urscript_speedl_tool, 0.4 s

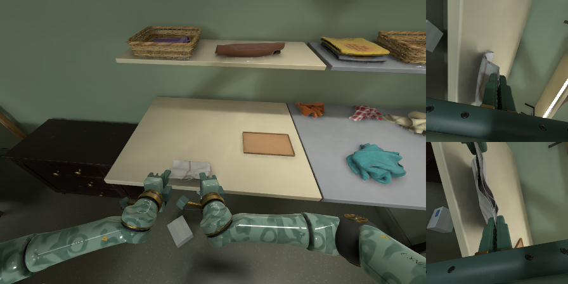R -37 509 321, -25 37 89, 5 -92 40, 3. L -163 509 332, 10 39 92, 4 -92 39, 3. Base. Head 6 46. Camera 1407, 0 72 70, 100 0 0

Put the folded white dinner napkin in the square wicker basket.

speedl(in_tool([-0.003, 0.095, 0.005, 0.32, 0.04, 0.10]), a=5) # right
rq_move(255) # right
speedl(in_tool([-0.001, 0.094, 0.001, 0.34, 0.03, -0.02]), a=5) # left
rq_move(243) # left
set_base([0.000, 0.000, 0.000])
set_head([0.00, 0.00])
